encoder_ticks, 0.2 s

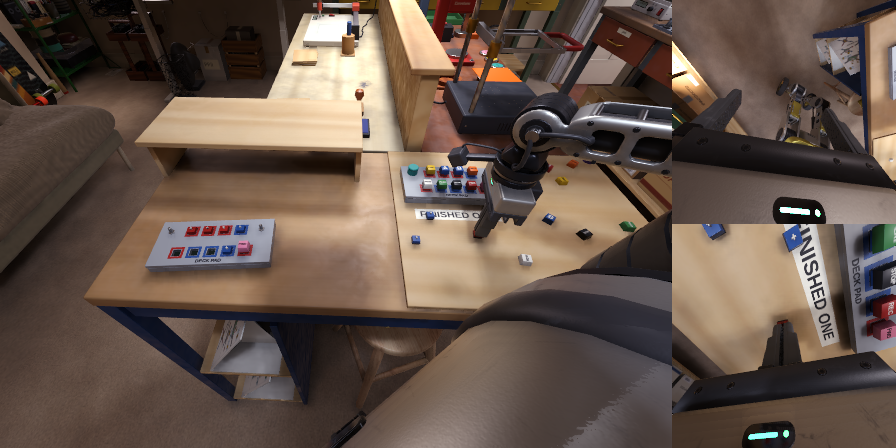R joints 97 112 -111 124 -101 79 -30, 236 -460 34, 0 0 -100, 68 -73 0, 2. L joints 154 77 -116 118 -60 115 -118, 290 340 315, 0 0 -100, 30 -96 0, 110. Torso joints 415. Base. Head -34 49. Camera 105 -44 436, 55 -37 -75, -56 -83 0
3152,3321,781,3455,904,2952,1709,2,3798,2919,725,3387,1369,3359,703,110,415,0,0,2048,1657,2601

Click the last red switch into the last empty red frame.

3157,3326,819,3467,925,2989,1710,0,3798,2919,725,3387,1369,3359,702,110,415,0,0,2048,1657,2601
